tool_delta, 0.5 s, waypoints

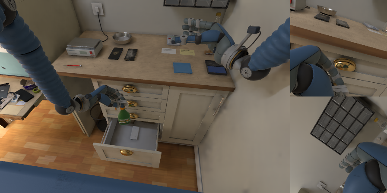R 161 272 647, -91 4 41, 41 -1 91, 154, tips 26 -17 196, 37 167 199, 7 168 200, -22 168 194. L -147 681 593, 74 67 6, 9 0 -100, 18, tips 29 -60 199, 38 -104 198, 7 -103 196, -22 -116 194. Head 8 46. Camera 1275, 0 72 69, 100 0 0

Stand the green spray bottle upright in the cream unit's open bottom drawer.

R447499502 L461499534500500500485t499473491i500512496m501511496r500500500 E502501
